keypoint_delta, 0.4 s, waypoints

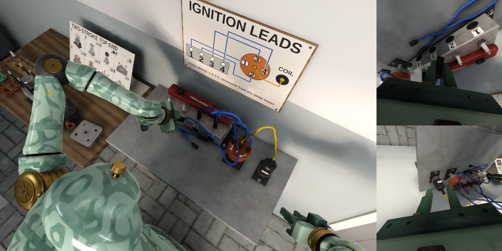R 296 739 127, -16 77 62, -94 -32 15, 35. L -44 803 496, 43 82 36, -19 -31 93, 18. Base. Camera 948, -1 86 51, 100 1 0

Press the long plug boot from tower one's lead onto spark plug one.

R500500500500500500500500500 L417489583561463482561444515 B500500500
